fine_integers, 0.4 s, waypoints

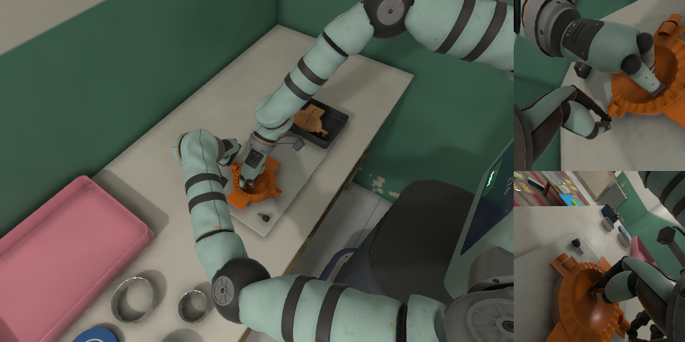R 500 70 29, 6 2 -100, 1 100 2, 0, tips 10 37 104, 17 38 104, 3 42 104. L 591 56 45, 23 -1 -97, 6 100 0, 2, tips 11 -29 104, 13 -49 106, 6 -38 53. Base. Camera 251 357 678, 34 -42 -84, -80 -59 -3
50015,6993,2868,107,30826,284,0,997,3651,10375,1685,3835,10404,304,4171,10436,59140,5629,4495,911,29091,-91,236,1088,-2870,10351,1313,-4930,10560,573,-3804,5320,0,0,0

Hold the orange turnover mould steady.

50169,6785,1335,78,30837,220,0,1328,4682,9968,1684,3454,10244,409,4085,10445,58595,5801,4245,946,29147,-89,0,1654,-5451,9189,1923,-2087,9044,573,-3803,5219,2,12,3
